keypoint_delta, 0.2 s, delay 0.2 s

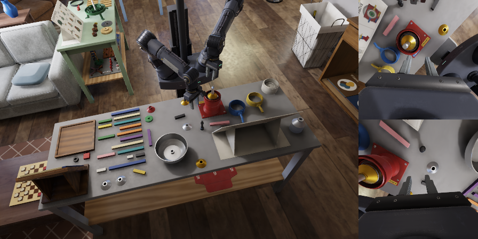R 12 990 884, 6 100 -4, -68 1 -73, 36. L 117 899 1029, -7 100 -7, -71 0 70, 35. Base. Camera 1151, -6 78 62, 100 8 0

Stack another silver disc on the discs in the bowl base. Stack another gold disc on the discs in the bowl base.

R460577459493502503482501515 L429564513495498504480498491 B500500500
